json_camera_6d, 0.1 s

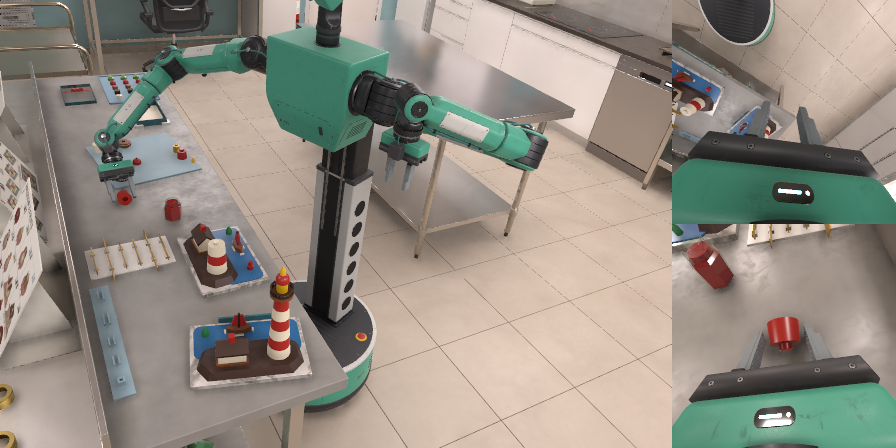R -725 -94 1898, 34 93 -16, -85 23 -48, 58. L 153 -107 1380, -11 81 57, 77 43 -46, 40. Base. Camera 1085, 10 -82 -56
{"right": {"position": [-0.725, -0.094, 1.898], "rotation": [0.405, -0.297, -0.865, -0.848, 0.232, -0.476], "gripper": 0.058}, "left": {"position": [0.153, -0.107, 1.380], "rotation": [0.623, -0.394, 0.676, 0.775, 0.432, -0.462], "gripper": 0.040}, "base": [0.000, 0.000, 0.000]}

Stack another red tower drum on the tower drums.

{"right": {"position": [-0.725, -0.094, 1.898], "rotation": [0.405, -0.297, -0.865, -0.848, 0.232, -0.476], "gripper": 0.018}, "left": {"position": [0.153, -0.107, 1.380], "rotation": [0.623, -0.393, 0.676, 0.775, 0.432, -0.462], "gripper": 0.040}, "base": [0.000, 0.000, 0.000]}
